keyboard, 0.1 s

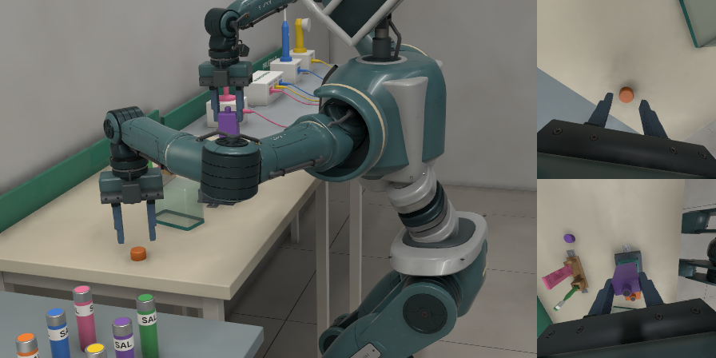R -105 449 1729, 1 100 2, 98 -1 -22, 42. L -262 569 1345, 0 100 -1, 99 0 15, 46. Base. Camera 617, -1 33 94, 100 3 0

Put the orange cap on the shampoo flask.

R> f3 s4 e1 x4
